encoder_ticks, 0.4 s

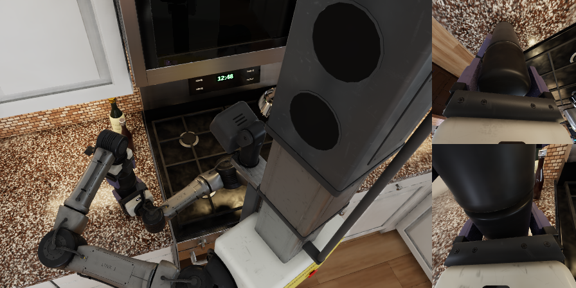R joints 60 -10 -92 82 -26 -89 -90, 532 205 148, 99 8 -7, 8 -100 0, 81. L joints 83 41 -72 101 87 -104 -95, 533 205 241, 0 0 -100, 45 -89 0, 80. Torso joints 416. Camera -154 360 1271, 47 -38 -80, -59 -80 4
2728,1929,998,2985,1753,1038,1028,81,2995,2514,1228,3194,3042,861,971,80,416

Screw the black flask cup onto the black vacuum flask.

2727,1932,998,2988,1753,1039,1030,71,2991,2515,1227,3199,3039,866,861,71,416
